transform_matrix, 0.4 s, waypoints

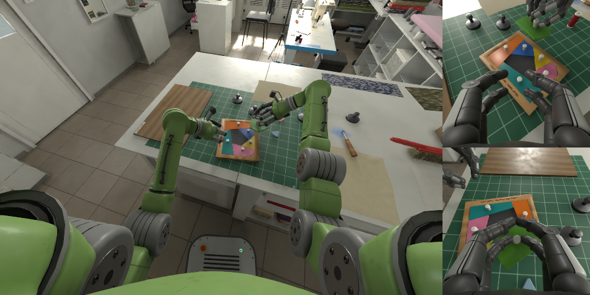R 653 -141 122, 15 71 -68, 98 -19 1, 0, tips 18 -7 146, 18 6 146, -18 14 146, -18 -13 147. L 560 31 121, 49 -52 -70, -73 -68 0, 27, tips 18 22 147, 18 -21 147, -18 -22 147, -18 21 146. Base. Camera 106 3 651, 57 3 -82, 5 -100 0
right matrix: 0.126 0.981 0.148 0.653 0.673 -0.194 0.714 -0.141 0.729 0.010 -0.685 0.122; gripper: 0.000; thumb: 0.018 -0.007 0.146; index: 0.018 0.006 0.146; middle: -0.018 0.014 0.146; ring: -0.018 -0.013 0.147
left matrix: 0.478 -0.732 0.485 0.560 -0.517 -0.681 -0.518 0.031 0.710 -0.003 -0.704 0.121; gripper: 0.027; thumb: 0.018 0.022 0.147; index: 0.018 -0.021 0.147; middle: -0.018 -0.022 0.147; ring: -0.018 0.021 0.146
base: 0.000 0.000 0.000

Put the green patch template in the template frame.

right matrix: -0.057 0.997 -0.055 0.621 0.686 0.079 0.723 -0.059 0.725 0.004 -0.688 0.106; thumb: 0.018 -0.005 0.145; index: 0.018 0.003 0.144; middle: -0.018 0.009 0.145; ring: -0.018 -0.007 0.145
left matrix: 0.362 -0.860 0.359 0.562 -0.605 -0.510 -0.612 0.112 0.709 0.004 -0.705 0.121; middle: -0.018 -0.022 0.146; ring: -0.018 0.022 0.147
